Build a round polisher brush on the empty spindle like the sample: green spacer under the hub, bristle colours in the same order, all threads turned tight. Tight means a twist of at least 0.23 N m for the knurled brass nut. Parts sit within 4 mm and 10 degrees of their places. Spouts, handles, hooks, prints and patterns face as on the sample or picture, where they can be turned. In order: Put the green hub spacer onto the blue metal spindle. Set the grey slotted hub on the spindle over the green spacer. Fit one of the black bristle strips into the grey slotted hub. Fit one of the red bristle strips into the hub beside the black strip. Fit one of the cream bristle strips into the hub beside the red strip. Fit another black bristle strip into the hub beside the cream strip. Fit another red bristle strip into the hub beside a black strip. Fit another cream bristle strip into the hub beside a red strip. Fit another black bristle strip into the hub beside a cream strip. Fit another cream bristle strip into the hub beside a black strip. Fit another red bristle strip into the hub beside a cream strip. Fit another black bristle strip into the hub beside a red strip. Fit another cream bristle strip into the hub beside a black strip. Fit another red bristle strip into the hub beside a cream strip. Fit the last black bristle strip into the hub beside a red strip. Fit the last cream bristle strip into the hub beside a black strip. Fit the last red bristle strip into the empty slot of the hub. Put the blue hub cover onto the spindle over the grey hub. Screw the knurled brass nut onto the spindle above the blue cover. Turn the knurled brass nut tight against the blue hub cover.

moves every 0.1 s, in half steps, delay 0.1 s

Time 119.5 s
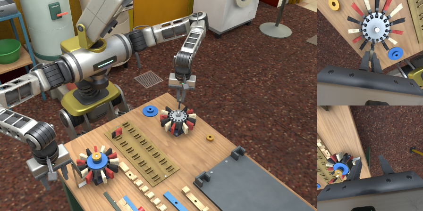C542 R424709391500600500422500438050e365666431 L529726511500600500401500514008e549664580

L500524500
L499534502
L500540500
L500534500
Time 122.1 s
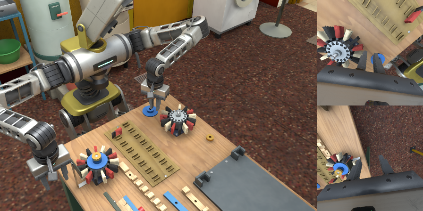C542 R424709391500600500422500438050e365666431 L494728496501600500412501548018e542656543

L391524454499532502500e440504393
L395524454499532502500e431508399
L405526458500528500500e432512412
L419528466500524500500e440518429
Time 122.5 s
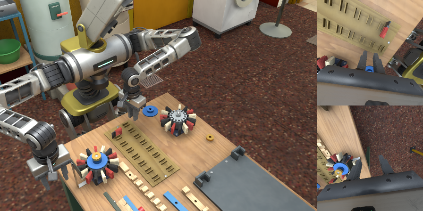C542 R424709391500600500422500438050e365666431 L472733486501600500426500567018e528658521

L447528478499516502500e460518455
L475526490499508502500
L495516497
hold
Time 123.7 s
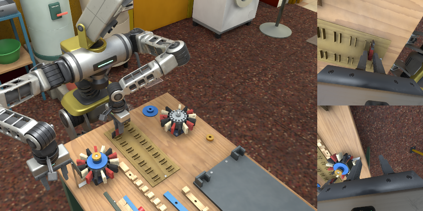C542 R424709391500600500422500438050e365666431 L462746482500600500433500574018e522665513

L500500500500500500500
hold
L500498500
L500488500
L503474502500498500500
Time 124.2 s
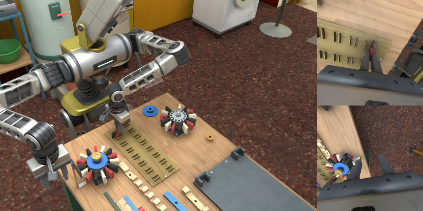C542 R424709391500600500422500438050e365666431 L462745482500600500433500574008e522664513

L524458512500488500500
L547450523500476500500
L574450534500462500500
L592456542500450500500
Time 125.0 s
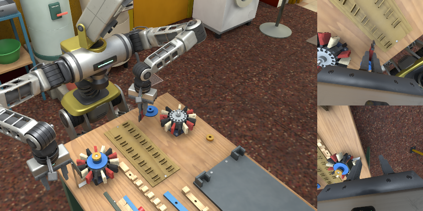C542 R424709391500600500422500438050e365666431 L493727497500600500403500526008e542654546

L604470550501444498500
L602474549500446500500
L596484544500450500500
L583496538501456498500
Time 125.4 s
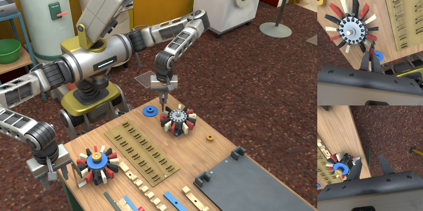C542 R424709391500600500422500438050e365666431 L514722507499600499401499487008e548657571

L555510523501472498500
L526520511501486498500e502506518
L509516504
hold
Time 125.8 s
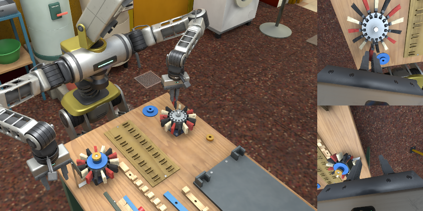C542 R424709391500600500422500438050e365666431 L521724511500600500404500473008e548659577

hold
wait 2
L498508499500498500500
L500516500
L500522500500498500500
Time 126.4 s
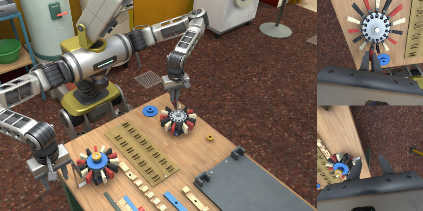C542 R424709391500600500422500438050e365666431 L521726511500600500404500472008e548660577

L500526500
L500534500
L500540500
L500532500
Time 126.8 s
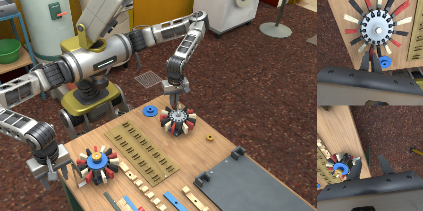C542 R424709391500600500422500438050e365666431 L521733511500600500404500472008e549663575

L500522500
hold
L500504500
L500500500
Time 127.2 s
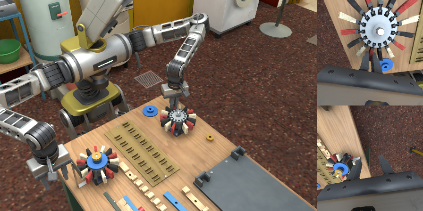C542 R424709391500600500422500438050e365666431 L521736511500600500404500472008e550664575

hold
L500500500500500500510
L500500500500500500507
L500496500
L500486500
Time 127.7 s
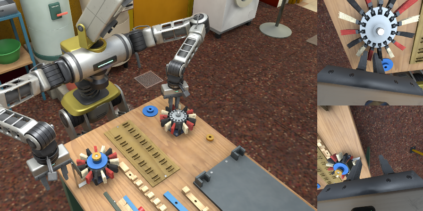C542 R424709391500600500422500438050e365666431 L521736511500600500404500472015e550664575

L500470500500502500500
L496452499497518501500
L489440502496540499500
L482454505493568500500e494488520
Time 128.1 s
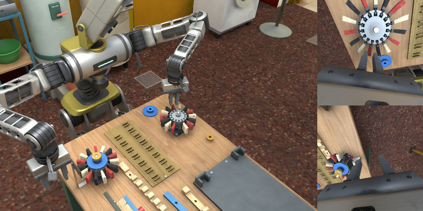C542 R424709391500600500422500438050e365666431 L520726511500600498401500485015e549661577

L478478504490590500533e498500520
L475496505489600502500e502514518
L472506505489602505500e505520518
L471512507490602508500e504522512
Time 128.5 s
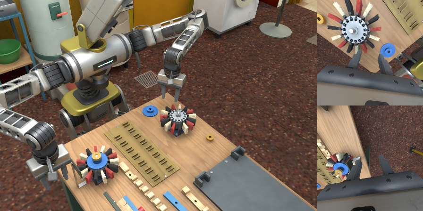C542 R424709391500600500422500438050e365666431 L515724512495600492415500552048e549663581

L470514508492600509500e504522508
L470516511493600510500e506522499
L470516511495602511500e505516489
L472516512498602513500
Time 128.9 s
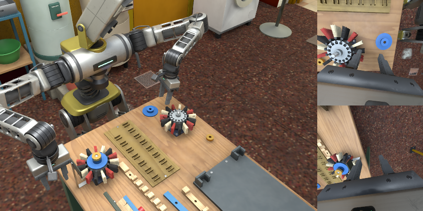C542 R424709391500600500422500438050e365666431 L509727514482598495472500596048e550667581

L472514512501602513500
L473514515501602513500
L475516515504602512500e505508447
L477516516505602511500e500502437
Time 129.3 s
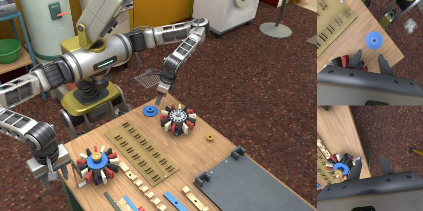C542 R424709391500600500422500438050e365666431 L503730517475596513545500589048e551670573

L477516516508602510500
L479516517509602508500
L483516515511600505500
L484518513512600504500e483502415
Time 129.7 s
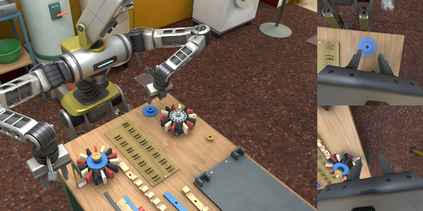C542 R424709391500600500422500438050e365666431 L499734520488593534594500535048e550672557

L485522511513600502500e477502414
L486530510512598501500e472512415
L488536506510590500500e472516425
L492536504507562497500
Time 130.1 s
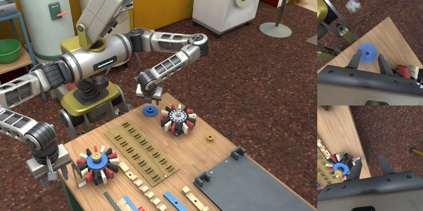C542 R424709391500600500422500438050e365666431 L495740522515590541594500465048e545674539

L496532502504532498500
L499518502
hold
L500500500
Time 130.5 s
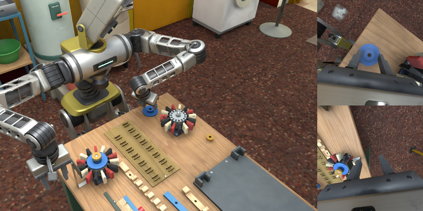C542 R424709391500600500422500438050e365666431 L495744523522589540588500452048e543676535

hold
L500502500
L500510500
L499520502
L499526502
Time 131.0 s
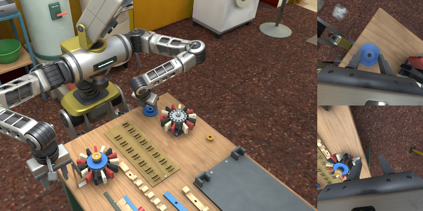C542 R424709391500600500422500438050e365666431 L495746523522589540588500453048e543677535

L500524500
L501514498
L500504500500500500476
hold
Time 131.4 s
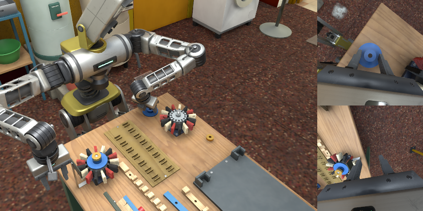C542 R424709391500600500422500438050e365666431 L495750523522589540588500453033e543680534

L500500500
hold
L500498500
L500486500
L501468498498498499500
L506438495500486500500
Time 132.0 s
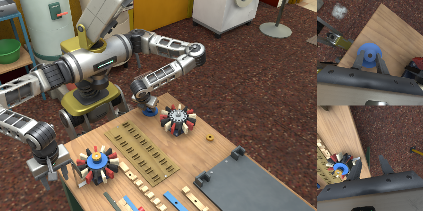C542 R424709391500600500422500438050e365666431 L495748523522589540588500453033e543678535

L515416489500468500500
L530410477500438500500e517452556
L541418465500414500500e521458568
L547434457500400500500e518470566
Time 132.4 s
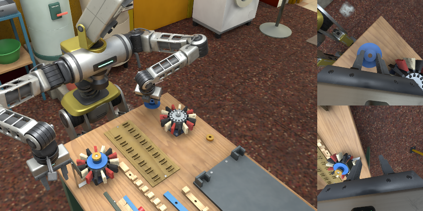C542 R424709391500600500422500438050e365666431 L499731519508589545599500484033e547668546

L548450455500398500500e515486559
L549462454500396500500e512494552
L551468450500396500500e509494547
L552474449500396500500
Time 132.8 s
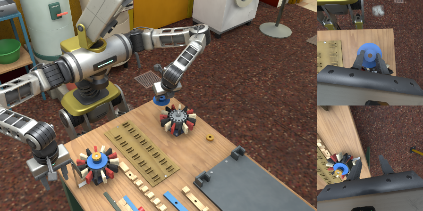C542 R424709391500600500422500438050e365666431 L510720509474589537583500556033e549666557

L554478447500398500500
L554486447500400500500
L551496450500406500500e503498534
L537510465501434498500
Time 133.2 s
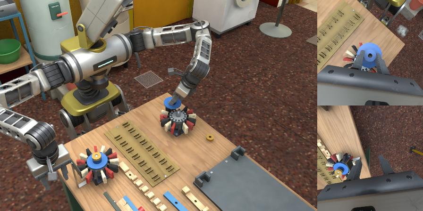C542 R424709391500600500422500438050e365666431 L521716498455589510522500598033e550666565

L521518480499464497500
L506516492498486499500
L501506498
L500500500500500500500
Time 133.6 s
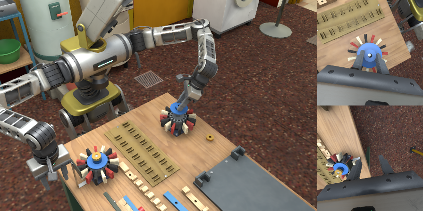C542 R424709391500600500422500438050e365666431 L525719494455589498497500600033e551667567

L500500500
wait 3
L499506502
L500514500
L500518500
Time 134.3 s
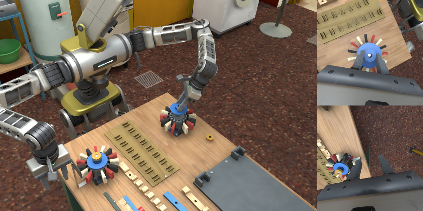C542 R424709391500600500422500438050e365666431 L525720494455589499497500600033e551668567

L500522500
L500530500
L500536500
L500530500
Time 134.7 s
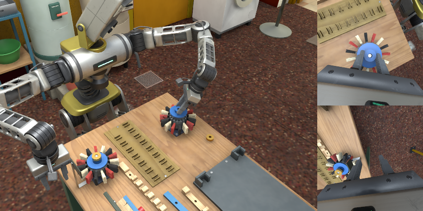C542 R424709391500600500422500438050e365666431 L525725494455589499497500600033e551670567

L500520500
hold
L500502500
hold
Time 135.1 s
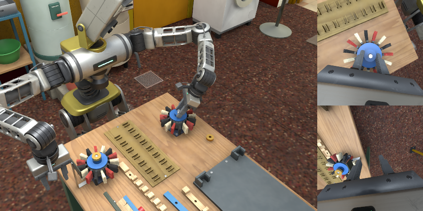C542 R424709391500600500422500438050e365666431 L525729494455589499497500600033e552671567

hold
L500500500500500500513
hold
hold
hold
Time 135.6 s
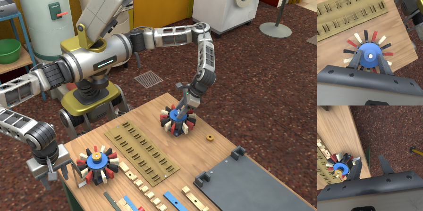C542 R424709391500600500422500438050e365666431 L525729494454589499497500600046e552671567

L501492498
L503478499501498498500
L512464494501478496500
L529454483502446490500e493466527
L544460475503420485500
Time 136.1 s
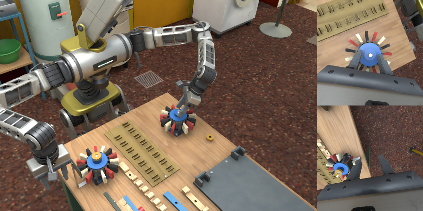C542 R424709391500600500422500438050e365666431 L527724493457590494486500599046e551668569

L551478472507406483500
L555496473511400484500
L557504474515398486500e490466490
L558508477518398488500e488464475
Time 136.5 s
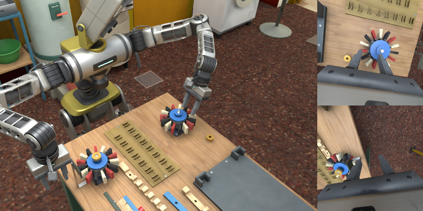C542 R424709391500600500422500438050e365666431 L538720488479595478426500568046e549661571

L556512478518396491500e487466462
L555520480519396494500e486474449
L554526482520396499500e486482439
L551536482520398502500e491502435
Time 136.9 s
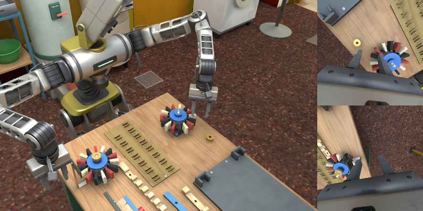C542 R424709391500600500422500438050e365666431 L550723483500599484400500498046e546656561

L549550483518398505500e497524434
L539568486514410507500e500540440
L530584489510432507500e503550451
L519580494507458505500e506552467
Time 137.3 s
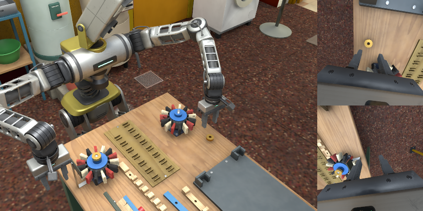C542 R424709391500600500422500438050e365666431 L559735480501600498424500435046e546663548

L509560497503480502500e506542485
L501532498e504522498
L500512500e503510499
hold
